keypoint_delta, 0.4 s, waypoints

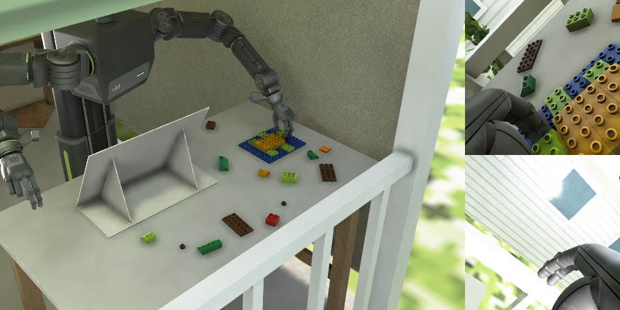R -476 804 1042, 18 94 -29, 52 -34 -78, 69, tips 13 -2 104, 20 80 106, 5 80 105, -8 34 55, -18 33 50. L 180 1043 1753, 1 100 0, -66 1 75, 26, tips 13 -20 104, 20 -58 105, 5 -58 105, -9 -36 47, -18 -35 43. Base. Camera 1077, 0 55 84, 100 0 0

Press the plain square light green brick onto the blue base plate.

R500500500498501504502499496t500500500i499500500r500500500l500500500 L498503499511500488491500510t503472489i498515496m500514495r500500500l500500500 B500500500
